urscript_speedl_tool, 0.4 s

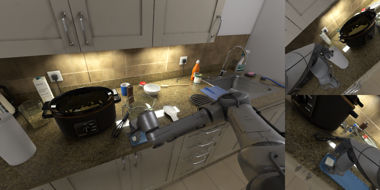R -39 558 457, 1 100 0, -46 0 89, 23, tips 14 24 134, 16 78 135, 7 47 80, -11 43 71. L -559 266 217, 0 100 0, 20 0 -98, 89, tips 10 1 134, 25 -103 135, 7 -104 135, -11 -104 131. Base. Camera 1497, 0 53 85, 100 0 0

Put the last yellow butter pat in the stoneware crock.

speedl(in_tool([0.000, 0.001, 0.017, 0.00, 0.00, 0.00]), a=5) # right
rq_move(205) # right
set_thumb([0.001, 0.006, 0.000]) # right
set_index([-0.002, -0.004, 0.000]) # right
set_middle([0.000, 0.000, 0.000]) # right
set_ring([0.000, 0.000, 0.000]) # right
speedl(in_tool([0.000, 0.000, 0.000, 0.00, 0.00, 0.00]), a=5) # left
rq_move(37) # left
set_thumb([0.000, 0.000, 0.000]) # left
set_index([0.000, 0.000, 0.000]) # left
set_middle([0.000, 0.000, 0.000]) # left
set_ring([0.000, 0.000, 0.000]) # left
set_base([0.000, 0.000, 0.000])
